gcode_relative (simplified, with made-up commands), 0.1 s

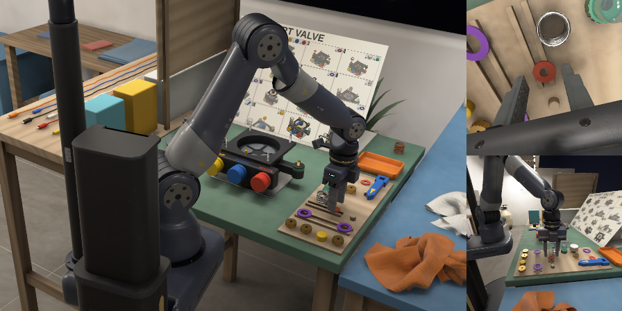R 355 -335 40, -1 0 -100, 97 -25 0, 40. Base. Camera -966 -470 870, 84 27 -48, 32 -95 4

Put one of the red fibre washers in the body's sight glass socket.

G91 G1 X0.1 Y0.2 Z-3.1
